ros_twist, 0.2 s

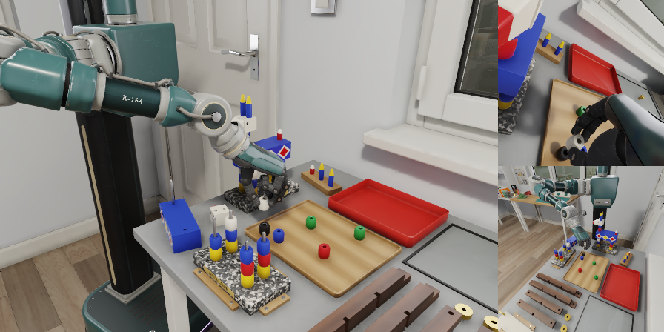R 512 -72 81, 1 1 -100, 62 79 2, 13, tips 15 33 124, 23 63 125, 6 60 125, -9 41 58, -21 41 52. Camera 876 -627 457, -53 74 -41, 82 58 -1

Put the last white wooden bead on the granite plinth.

twist: {linear: {x: -0.011, y: -0.106, z: 0.068}, angular: {x: 0.01, y: 0.04, z: -0.73}}
gripper: {position: 0.000}
thumb: {thumb_x: 0.000, thumb_y: 0.000, thumb_z: 0.000}
index: {index_x: 0.000, index_y: 0.000, index_z: 0.000}
middle: {middle_x: 0.000, middle_y: 0.000, middle_z: 0.000}
ring: {ring_x: -0.005, ring_y: 0.004, ring_z: -0.004}
little: {little_x: 0.000, little_y: 0.000, little_z: 0.000}
